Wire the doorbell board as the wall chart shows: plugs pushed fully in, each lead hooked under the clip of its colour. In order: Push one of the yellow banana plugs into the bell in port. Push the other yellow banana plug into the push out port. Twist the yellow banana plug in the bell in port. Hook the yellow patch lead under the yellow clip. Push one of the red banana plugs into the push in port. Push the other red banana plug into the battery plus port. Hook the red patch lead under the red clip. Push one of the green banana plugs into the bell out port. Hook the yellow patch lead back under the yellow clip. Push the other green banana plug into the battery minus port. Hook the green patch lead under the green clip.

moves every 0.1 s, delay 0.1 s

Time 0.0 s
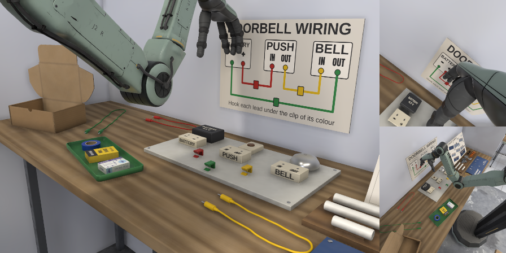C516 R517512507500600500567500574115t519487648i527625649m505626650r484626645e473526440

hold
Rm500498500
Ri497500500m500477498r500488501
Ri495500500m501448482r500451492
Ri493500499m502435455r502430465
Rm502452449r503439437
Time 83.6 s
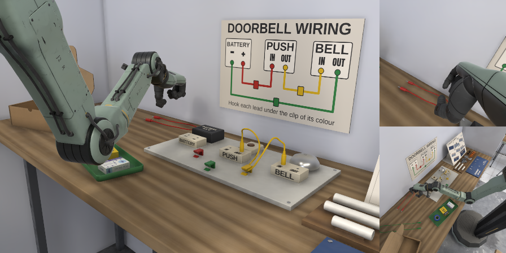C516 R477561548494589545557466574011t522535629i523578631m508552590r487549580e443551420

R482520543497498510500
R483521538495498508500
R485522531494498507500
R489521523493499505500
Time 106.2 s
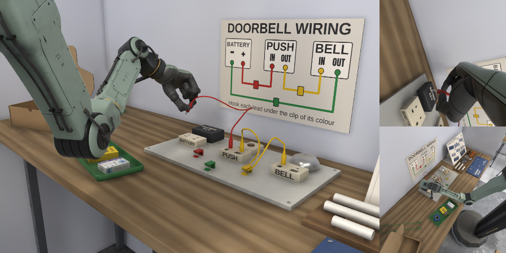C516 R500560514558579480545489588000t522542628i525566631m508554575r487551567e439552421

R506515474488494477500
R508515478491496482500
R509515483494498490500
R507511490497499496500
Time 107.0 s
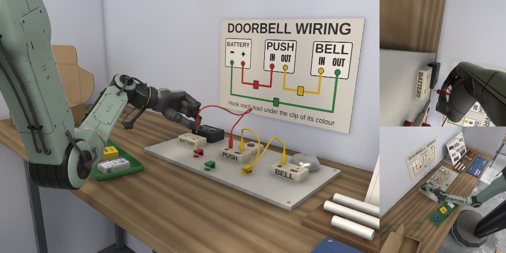C516 R506567500583549474534492594000t522542628i525566631m508554575r487551567e434559404

R500503501
R500508501
R500509501
R500507500
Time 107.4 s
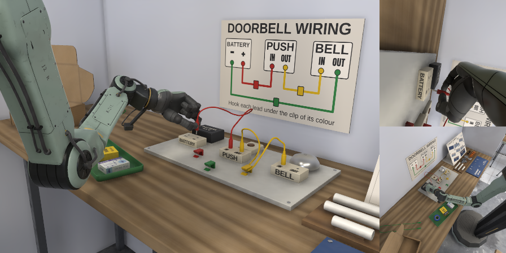C516 R506569500583549474534492594000t522541628i525567631m508554575r487551567e434559404

R500505500
R500505500
R500504499
hold
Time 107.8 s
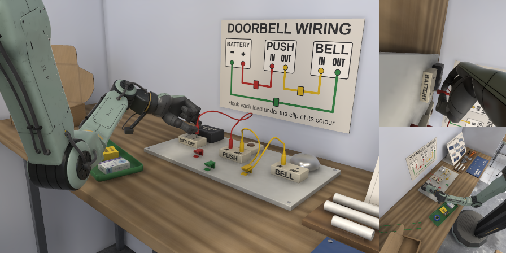C516 R506571501583549474534492594000t522541628i525567631m508554575r487551567e434559403

Rt502506498i501494497
Rt502507497i501493496
Rt502508497i501492496
R501500500t502509496i501491495
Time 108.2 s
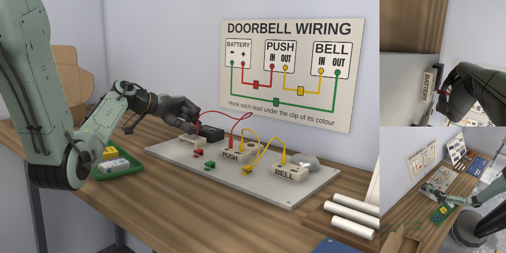C516 R506572501583549474534492594000t522542628i525566631m508554575r487551567e434559403

R501497500t502510496i502490495
R501497500
R501499500t502507497i501493497
R501502499t502505498i501496498
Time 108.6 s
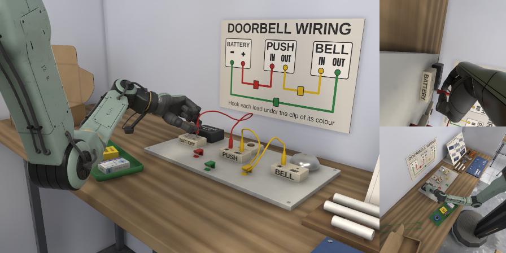C516 R506571501583549474534492594000t522542628i525566631m508554575r487551567e434559403

R501504500
R501504500t501505498
R500502500
hold
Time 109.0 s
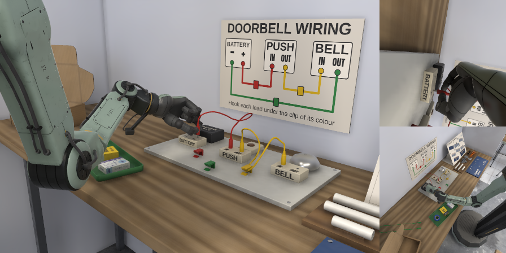C516 R507572501583549474534492594000t523541628i525567631m508554575r487551567e434559403

hold
hold
hold
R499503500t501507497i501492496m500500501
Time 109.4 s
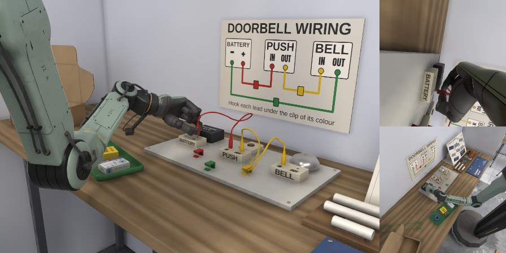C516 R506572501583549474534492594000t523542628i525567631m508554575r487551567e434559403

R498505500t502510496i502490494
R498505500t502512495i502488493
R499505499t503513494i503487492
R500505499t503514493i503486492
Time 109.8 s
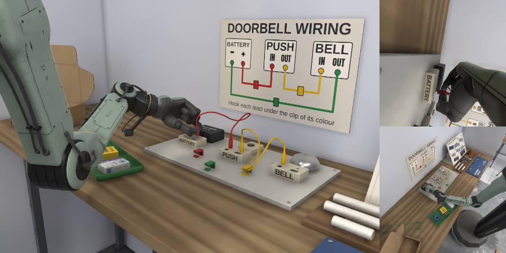C516 R506573501583549474534492594000t522542628i525566631m508554576r487551567e434559403

Rm500500499
Ri500485491
Ri503486492
hold
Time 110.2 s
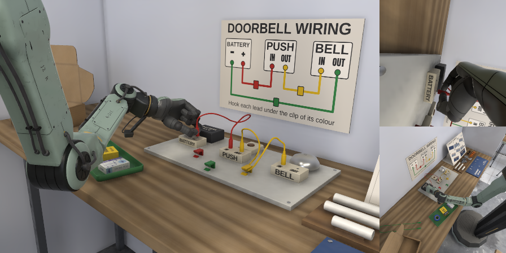C516 R506574500583549474534492594000t522543628i525566631m508554575r487551567e434559403

Rt502507497i501493496
Rt499500500i500499500
R500501500t500499500i500501500
hold
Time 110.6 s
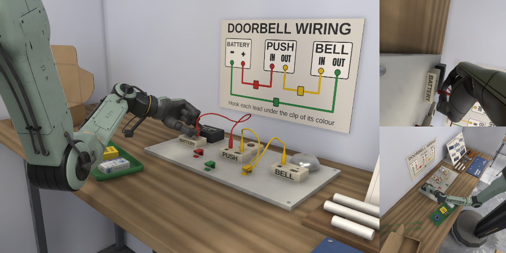C516 R506574500583549474534492594000t521542628i525567631m508554575r487551567e434559403

Rt501499500i500501500
Rt501499500
Rt500495500i499505499m500500501r500500501
Rt501494500i499508499m500499506r500498506
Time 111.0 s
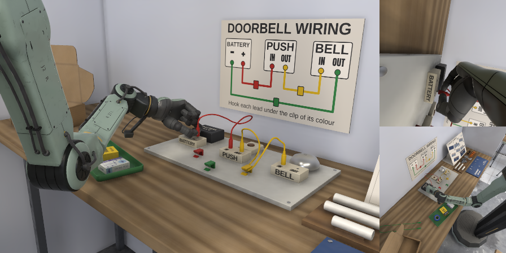C516 R506574500583549474534492594002t522540628i525569631m508554575r487551567e434559403

Rt500496500m500499507
Rt501500500i500503500m500500507r500499506
R501499499503498500500m500500507r500499506
R503498497508496502500m500500506r500499506
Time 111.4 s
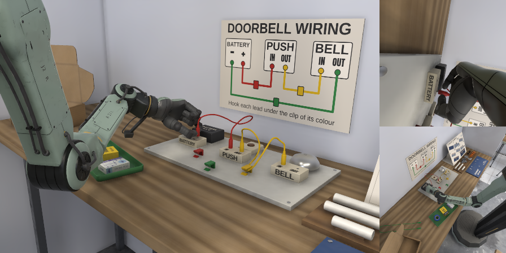C516 R506574501584549476532491594009t522537628i524576630m508553584r487549575e434560401

R504498496508496502500m500499505
hold
R500500500501499500500m500500502r500500501
Rm500500501
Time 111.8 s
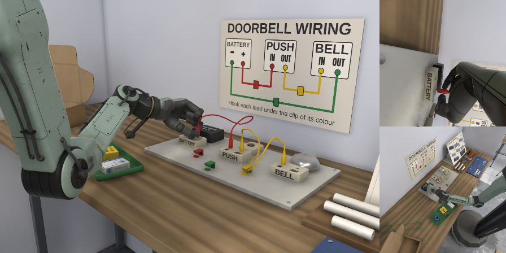C516 R507573500583552483529485594008t523537628i524576630m508552589r487548579e434561397

R500500500t500502500i500497500
Rt499504500i500495500
hold
Ri501495500
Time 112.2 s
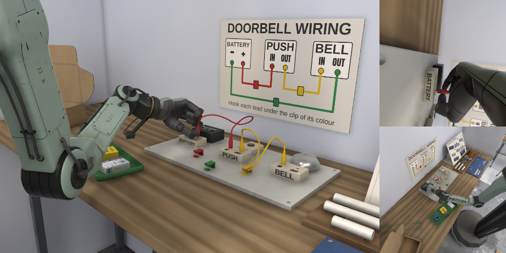C516 R507573500584552483529484594003t522540628i524572630m508552590r487548580e434561397

Rt500502500i500495500
Ri500501500
Rt501499500i500499499
Rt502507497i502491496m500500498r500500498
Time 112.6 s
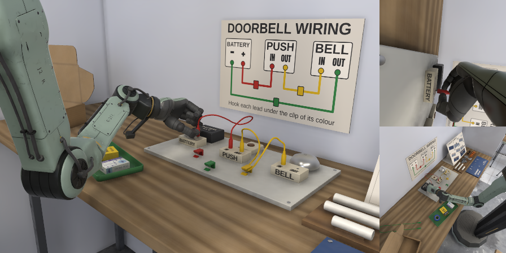C516 R507573500584552483529484594001t522542628i524570631m508552590r487548580e434561397

Rt502515492i503483491m500499496r500500496
Rt503521488i505479487
R500502499t503521489m500500496r500500496
R500506498i501480488m500500496r500500497
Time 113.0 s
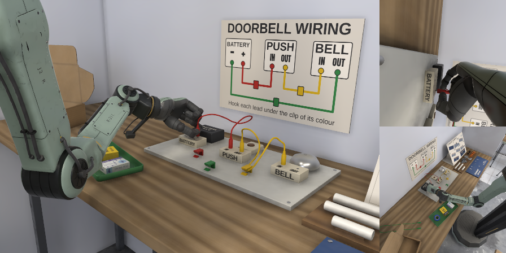C516 R507574500584552483529484594000t522543627i525567629m508552585r487548576e434561397

R500508498m500500496r500500497
R500511498t504520489m500500496r500501497
R501513498m500500496r500501497
R501514497
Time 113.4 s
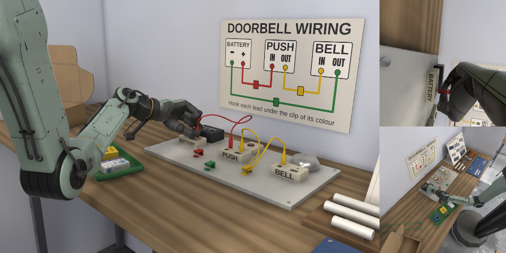C516 R507575500584552484529483594000t520544627i525567629m508552581r487549572e434561397

R502513497m500500497r500501497
R501511497
Rm500501498r500501498
Rr500501498
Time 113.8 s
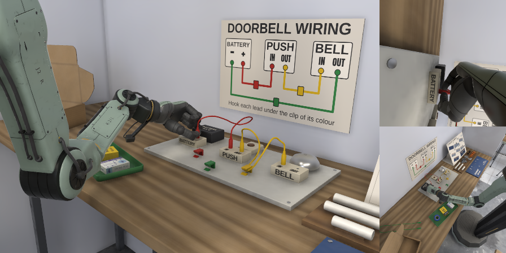C516 R507576500584552484529483594000t519544627i525567629m508553577r487550568e434561397

hold
Rm500501499r500501499
R502507497
R501501498
R501498499t503510495i502489495
R501498499t499500500i500499500m500499501
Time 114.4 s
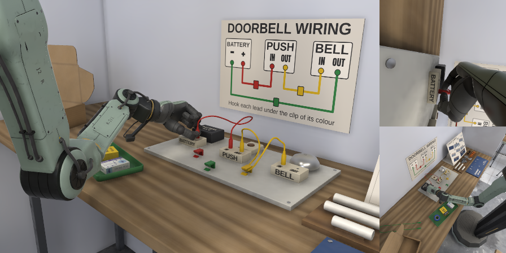C516 R507576500583553483529484594000t520544627i525567630m508554576r487552567e434561397

Ri500501500
Rt499500499
Rt499500499i500500499
Rt500499499i500500499
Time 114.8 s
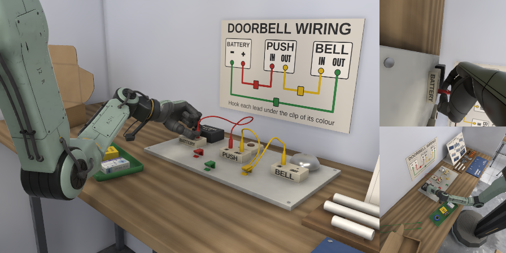C516 R507575500584552483529485594000t519542627i524569630m508553577r487552567e434561397

Rt500495500i500504499r500499501
Rt502491501i499509500m500500506r500498506
Ri498510500m500499508
Rt502497501i499505501m500499509r500500508
R498496501m500500507r500499507
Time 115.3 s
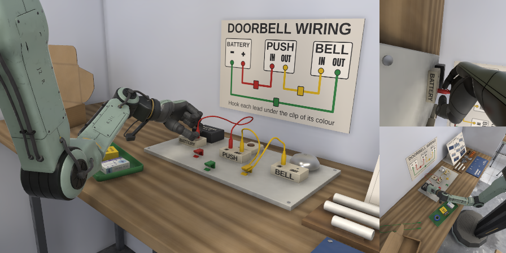C516 R507575500584552483529484594013t521534628i523579630m508552583r487550573e434561397

R494488502t501501500
R486480504i500499500m500501503r500499503
R476476507
R478473499503501500500t501499500i500501500r500500501
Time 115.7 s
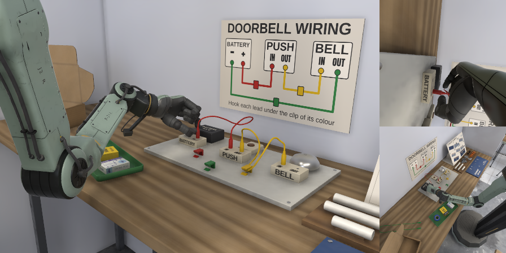C516 R504570501584552483529484594012t522535628i523578630m508552589r487549579e433561398

R491470482507502500500
R506469474513506503500t500499500
R518470479518511508500
R524474490520514512500
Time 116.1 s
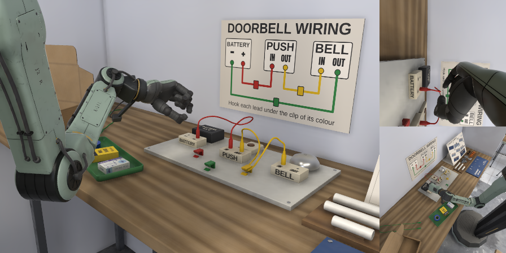C516 R499557495582556486533474591013t522534628i523579630m508553589r487549579e432561395

R526480499520516514500
R527485504520517515500
R528488505519517515500
R529492504518517515500
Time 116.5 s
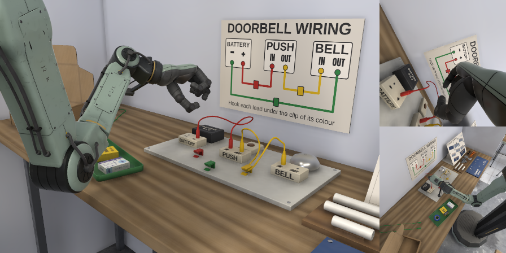C516 R510549494565575490559459569013t522534628i523579630m508553589r487549580e437559403

R529496505517518515500
R529500506515518515500
R530502506514519516500
R531504506513520516500
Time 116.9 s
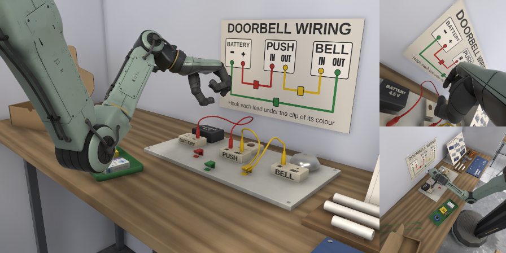C516 R521548496543590496584461539013t522534628i523579630m508553589r487549580e445553415

R531506506512521516500
R532509506509521516500
R533512507506522516500
R531512508502520515500
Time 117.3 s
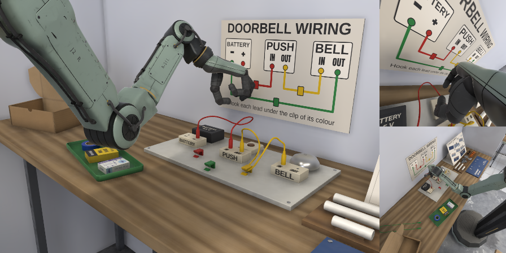C516 R534551499519598503598481504013t522534628i523579630m508553589r487549580e458544427

R527511507498515513500
R518507504497509508500
R508502501498504503500
hold
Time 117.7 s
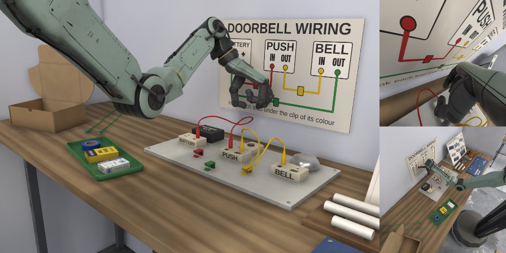C516 R545557502500600500598500480013t522534628i523579630m508553589r487549580e470531437

R499499500
hold
R496497497
R488491489500502500500
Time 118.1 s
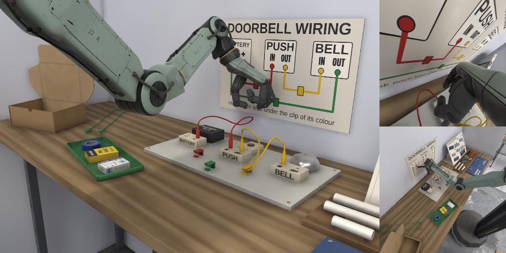C516 R545556502500600500598500479013t522534628i523579630m508553589r487549580e471530437

R482488486500504500500
R482488488500506500500
R493496499500507500500
R509511514499507500500
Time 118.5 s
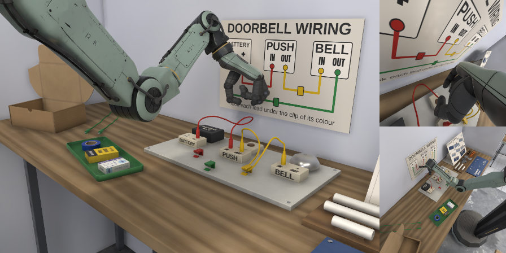C516 R539551497500600501596500472013t522534628i523579630m508553589r487549580e467533436

R518522521499506501500
R516526518500504500500
R510525511501502500500
R504521505501501500500
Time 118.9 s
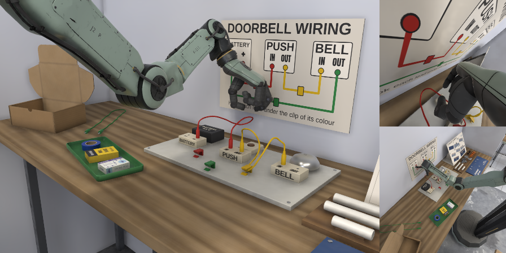C516 R545561505499600499594500465013t522534628i523579630m508553589r487549580e471526441

R502515501
R501508501
hold
R500500500
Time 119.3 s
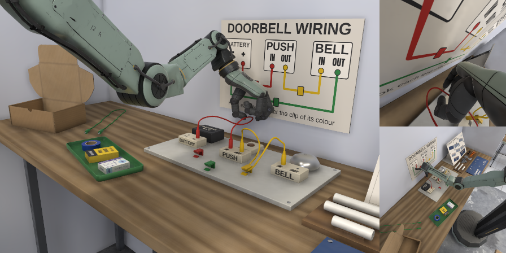C516 R546567505499600500593501464013t522534628i523579630m508553589r487549580e471526441

Rt500502500i500498500
Rt500505500i500495500
hold
Ri500495500
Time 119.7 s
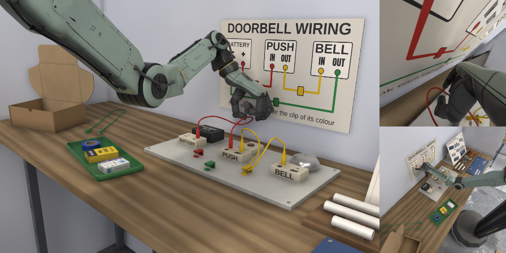C516 R546566505499600500593501464011t522535628i523578630m508553589r487549580e471526441

Ri500495500
Ri501495500
Rt500501500i501495500
Rt500502500i501495500
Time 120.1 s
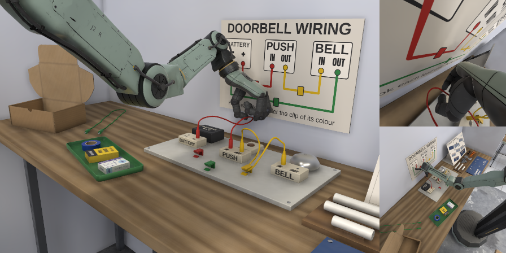C516 R546567505499600500593501464004t522539628i524571631m508553589r487549580e471527441

Rt500503500i500495500
Rt500504500i500495500
Rt500504500i500495500
Rt500504500i501495499
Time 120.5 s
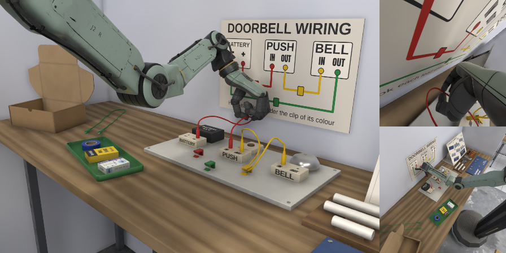C516 R546567505499600500593501464000t522542629i525565631m508553589r487549580e471527441

Rt500504500i501495499
Rt500505500
Rt500502500i500499500
Rt500503498i500497498
Rt501506497i501494496m500500496r500500497
Rt501508496i501492495r500500496
